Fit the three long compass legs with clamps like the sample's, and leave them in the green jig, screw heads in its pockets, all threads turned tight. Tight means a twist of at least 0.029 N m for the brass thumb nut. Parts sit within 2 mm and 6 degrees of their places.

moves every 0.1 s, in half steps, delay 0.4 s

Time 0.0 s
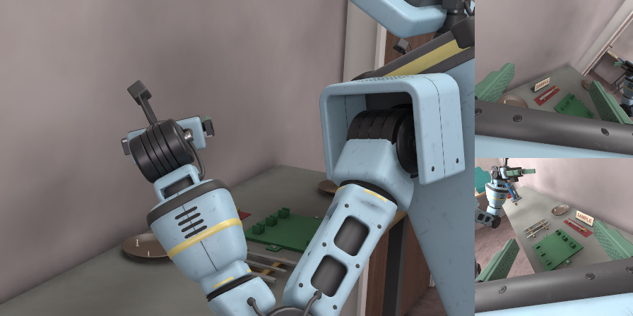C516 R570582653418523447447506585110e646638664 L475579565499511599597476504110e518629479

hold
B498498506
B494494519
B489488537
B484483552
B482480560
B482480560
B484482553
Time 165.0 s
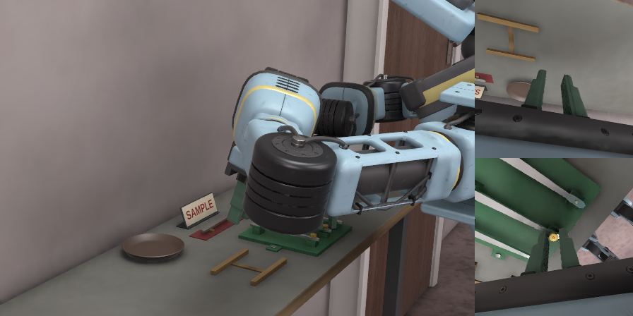C516 R548636608501600500594499533016e586585675 L504611549474596511446495416024e516568465

R499500498500386500500
R500500500500384500500
R500500500500384500500
R500500500500386500500
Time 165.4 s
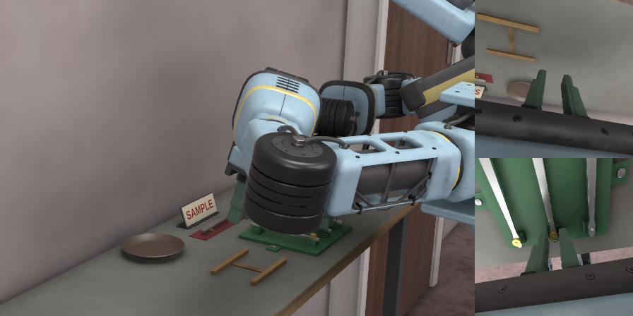C516 R548636608500600500537500593016e586582675 L504611549474596511446495416024e516568465

R500500500500386500500e498486501
R500500500500386500500
R500500500500386500500
R500498500500386500500
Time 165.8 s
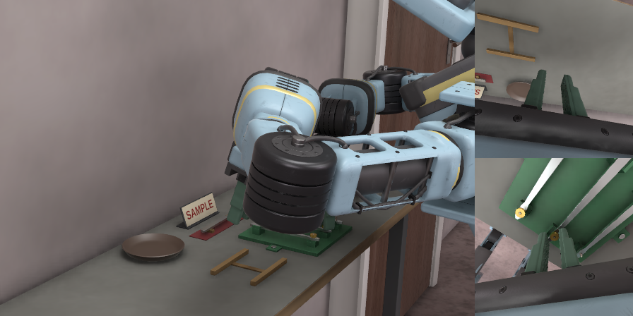C516 R548636608500600500453500588016e586580675 L504611549474596511446495416024e516568465

R500500500499384498500
R500500500499386498500
R500500500500384500500e499490498
R500502500500384500500
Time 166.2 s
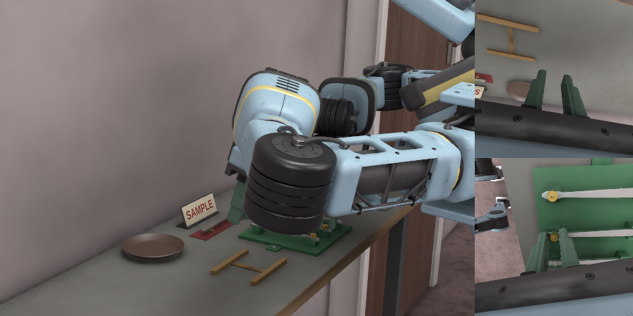C516 R548636608500600500403500523016e585578676 L504611549474596511446495416024e516568465

R500502500500384500500
R500502500500386500500
R498500501500386500500e498490497
R500500500500384500500
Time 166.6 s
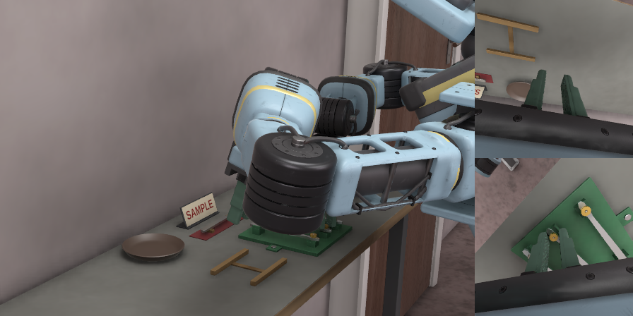C516 R548636608500600500419500441016e585577676 L504611549474596511446495416024e516568465

R500500500500384500500
R500500500500386500500
R500500500500392500500
R500500500500432500500
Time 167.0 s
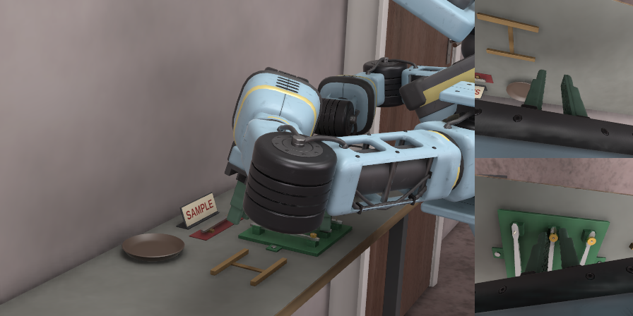C516 R548636608500600500492500400016e585575676 L504611549474596511446495416024e516568465

R500500500500474500500
hold
hold
R500500500500502500483
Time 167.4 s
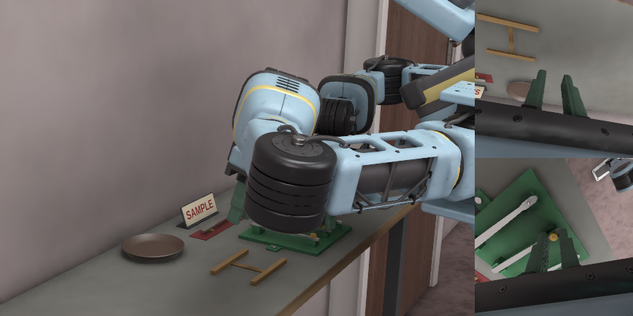C516 R548636608500600500569500428016e585575676 L504611549474596511446495416024e516568465

hold
hold
hold
R500500500500508500500
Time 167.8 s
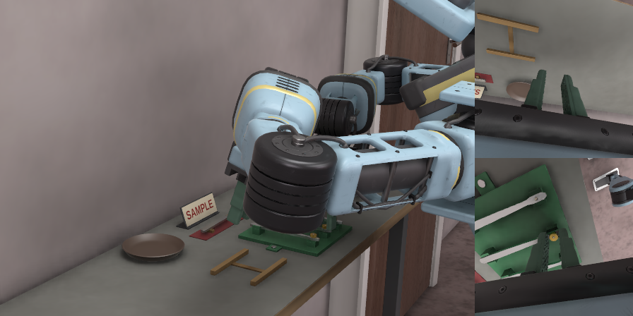C516 R548636608500600500577500436016e585575676 L504611549474596511446495416024e516568465

R500502500500548500500e498498497
R500504500500590500500
R500504500500610500500
R502504499500614500500
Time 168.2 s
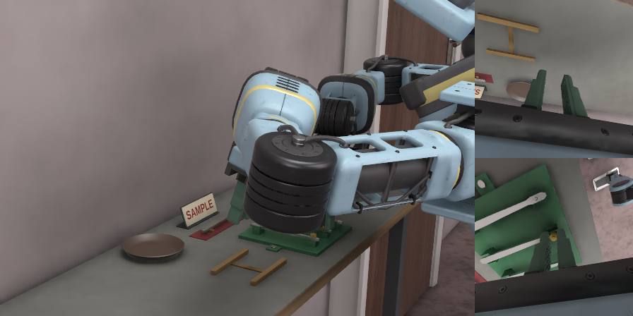C516 R548636608500600500577500436010e585575676 L504611549474596511446495416024e516568465

R502504499500616500500
R502506499500614500500e500504500
R502506499500616500500
R500506497499616498500
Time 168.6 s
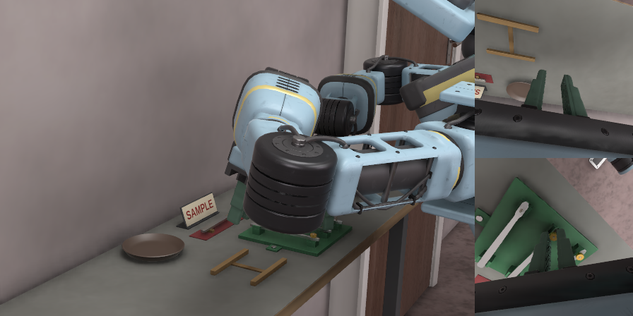C516 R548636608500600500531500405010e585575676 L504611549474596511446495416024e516568465

R500506497497616500500
R500506497498614501500
R500506497500616500500
R499506498500616500500e500508500
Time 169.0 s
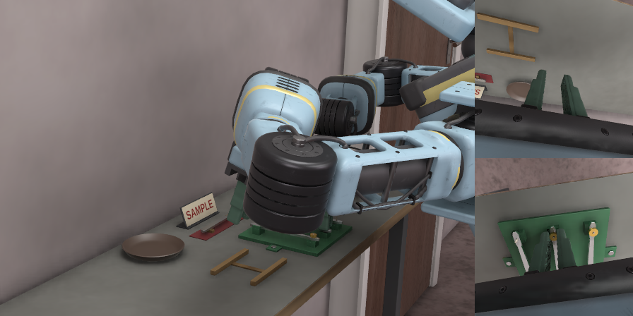C516 R548636608500600501448501414010e585576675 L504611549474596511446495416024e516568465

R499506498500616500500
R499506498498616501500
R499506498498614501500
R499506498500616500500
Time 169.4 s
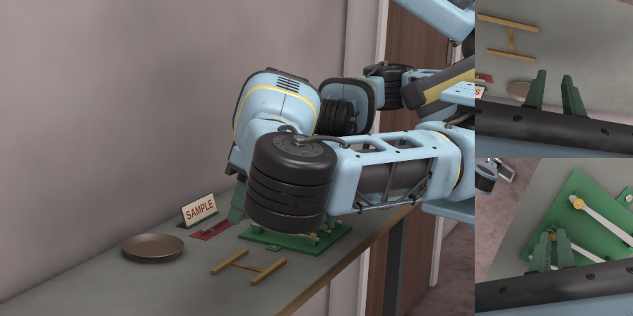C516 R548636608500600501401500484010e585578675 L504611549474596511446495416024e516568465

R499506498500616500500
R499506498500616500500e500512497
R498506501500614500500
R498506501500616500500
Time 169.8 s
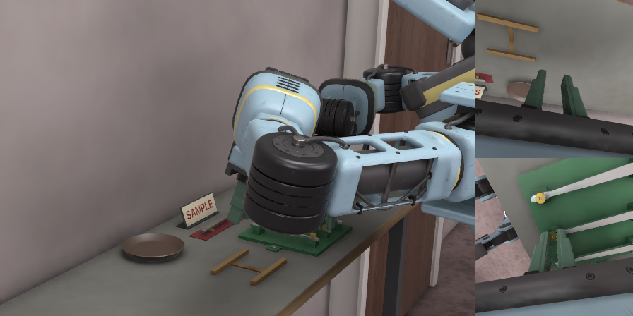C516 R548636608500600500423500564010e585580676 L504611549474596511446495416024e516568465

R498506501501616502500
R498508501501616502500
R498508501500616500500e502512499
R500508500500618500500
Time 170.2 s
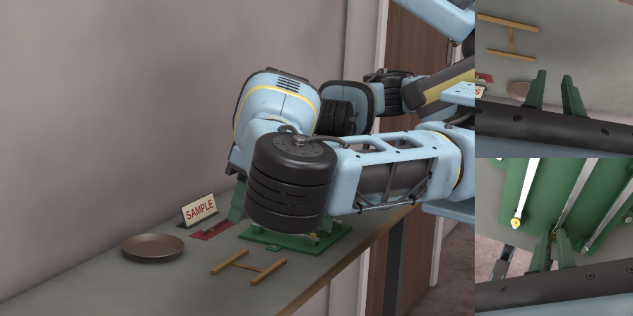C516 R548636608501600500499500600010e586582675 L504611549474596511446495416024e516568465

R501506502500616500500
R501504502500608500500
R501502502502568499500
R501502502502524499500
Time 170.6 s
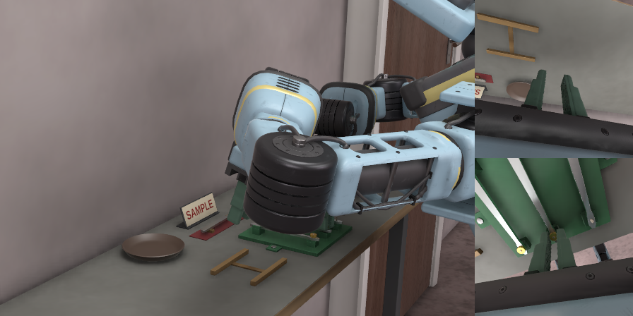C516 R548636608500600500575500566010e586585675 L504611549474596511446495416024e516568465

hold
hold
R500502500500500500510
R500502500500500500506
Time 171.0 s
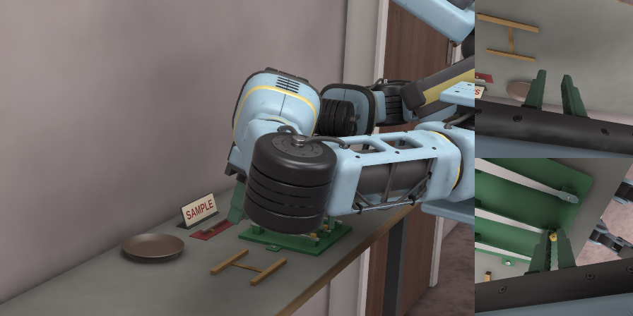C516 R548636608500600500600500501010e586588675 L504611549474596511446495416024e516568465

R500502500500492500500
R500498500500454500500
R500494500500412500500
R497496500500390500500
